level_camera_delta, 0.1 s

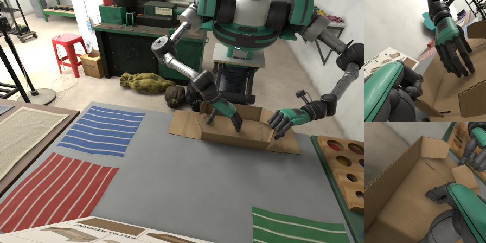R 195 541 633, 1 100 -1, 99 -1 -15, 96, tips 15 -12 123, 21 104 125, 4 106 125, -12 107 121, -28 104 102. L 347 499 552, -53 84 -14, 81 55 20, 15, tips -3 -11 121, 20 -42 64, 5 -40 64, -9 -38 59, -21 -38 54. Base. Camera 1357, 3 65 76, 100 -5 0

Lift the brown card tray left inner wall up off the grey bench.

R498506501501500503500t500500500i500501499m500496501r500500500l500500500 L531498505500501500499t500500500i500500500m500500500r500500500l500500500 B500500500
